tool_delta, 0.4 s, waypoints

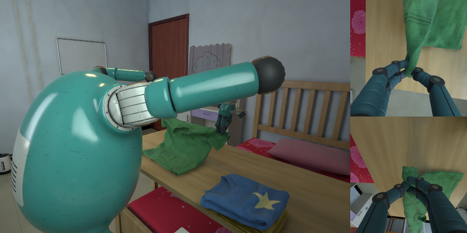R 222 280 859, -7 96 26, -71 13 -69, 0, tips 0 -6 146, 12 4 148, -12 5 147. L -85 280 1168, 25 96 -7, -69 13 -71, 0, tips 0 7 147, 12 -7 147, -12 -5 147. Base. Camera 1273, 0 24 97, 100 -1 0

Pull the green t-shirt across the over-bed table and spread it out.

R526429607482507502500t500520489i500484492m500485493 L476429607482494498500t500479489i500514493m500516492
